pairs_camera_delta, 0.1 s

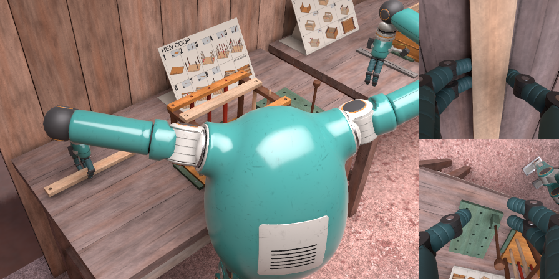R 553 -211 1541, 0 76 65, -48 57 -66, 41, tips 0 -30 145, 12 28 147, -12 29 146. L -440 112 1638, 1 76 65, 64 50 -59, 34, tips 0 26 145, 12 -25 147, -12 -25 146. Base. Camera 1179, -1 -76 -65

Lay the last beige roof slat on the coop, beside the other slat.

R: position x=+0 y=+0 z=+0 grip=+1 thumb thumb_x=+0 thumb_y=+0 thumb_z=+0 index index_x=+0 index_y=+1 index_z=+0 middle middle_x=+0 middle_y=+1 middle_z=+0 | L: position x=+0 y=-13 z=-11 rotation rx=+0.0 ry=+0.1 rz=+0.0 grip=-15 thumb thumb_x=+0 thumb_y=-24 thumb_z=-9 index index_x=+0 index_y=+20 index_z=-7 middle middle_x=+0 middle_y=+19 middle_z=-6 | base forward=+0 left=+0 turn_left=+0.0
